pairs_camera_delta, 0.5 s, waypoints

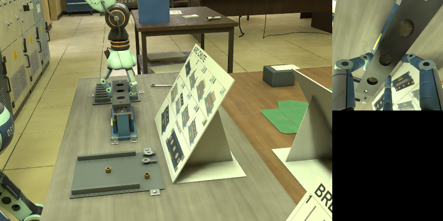R -140 -60 1271, 4 92 39, 99 -8 11, 67, tips 0 -45 147, 34 21 146, -34 21 146. Base. Camera 530, -3 -93 -37

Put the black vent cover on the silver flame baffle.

position x=+1 y=+17 z=+7 grip=+3 thumb thumb_x=+0 thumb_y=-2 thumb_z=+0 index index_x=+2 index_y=+2 index_z=+0 middle middle_x=-2 middle_y=+2 middle_z=+0
